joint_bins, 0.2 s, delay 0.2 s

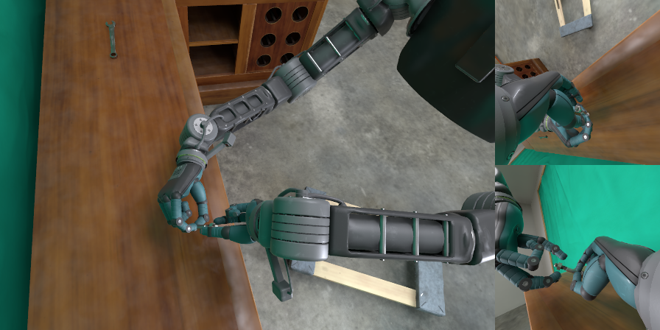R joints 38 13 -14 67 -85 39 153, 736 -96 1056, 26 87 -42, 82 3 58, 0, tips 18 35 106, 20 50 107, 6 45 63, -10 43 56. L joints 84 0 -70 40 -86 78 14, 705 -74 1084, 58 -60 -55, 72 5 70, 30, tips 15 -24 124, 24 -69 125, 6 -69 125, -10 -40 65. Torso joints 380. Base. Camera 827 66 1629, -40 -33 -85, -78 62 13

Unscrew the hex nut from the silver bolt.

128 128 128 128 128 128 128 0 128 128 128 128 128 128 128 128 128 128 128 128 137 136 100 163 92 118 105 80 128 128 128 128 128 128 128 128 128 128 128 128 128 128 128 128
